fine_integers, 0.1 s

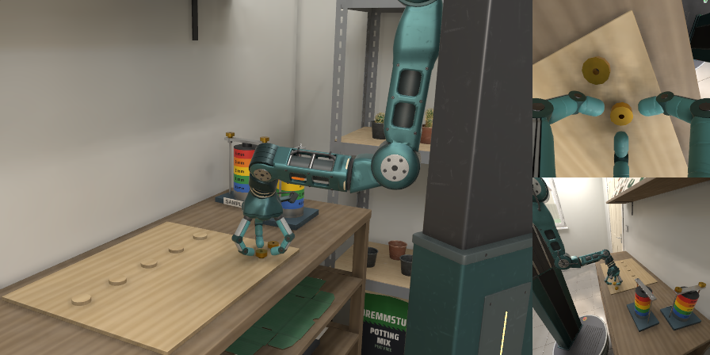R 350 163 20, 0 0 -100, -92 39 0, 45, tips 0 -31 136, 27 15 137, -26 15 136. Base. Camera -692 769 509, 83 -49 -25, -50 -86 2
35040,16290,1975,-17325,26202,-26,4465,0,-3080,13648,2651,1531,13676,-2639,1523,13624,0,0,0

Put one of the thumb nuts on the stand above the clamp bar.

34970,16225,1069,-17315,26188,-36,4464,0,-3077,13672,2633,1539,13641,-2597,1541,13612,-25,0,3
